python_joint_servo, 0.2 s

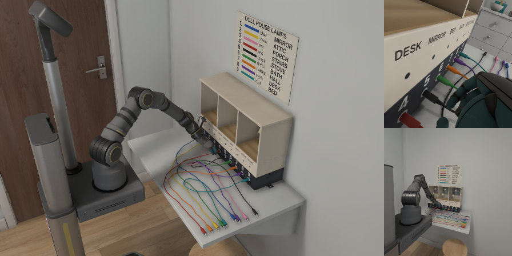R joints -29 51 -13 86 130 -44 -26, 596 53 53, 44 3 -90, 6 -100 -1, 8, tips 14 25 90, 15 54 92, 5 36 62. Torso joints 558. Base. Camera -234 -1272 1189, 40 74 -54, 88 -47 0
arm.servo_j([-0.499, 0.893, -0.225, 1.505, 2.268, -0.775, -0.445])
arm.gripper.move(0.008)
arm.move_thumb(0.014, 0.025, 0.090)
arm.move_index(0.015, 0.054, 0.092)
arm.move_middle(0.005, 0.036, 0.062)
torso.move(0.558)
base.move(0.000, 0.000, 0.000)

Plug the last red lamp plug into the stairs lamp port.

arm.servo_j([-0.524, 0.756, -0.290, 1.743, 2.113, -0.691, -0.507])
arm.move_thumb(0.014, 0.024, 0.090)
arm.move_index(0.014, 0.054, 0.092)
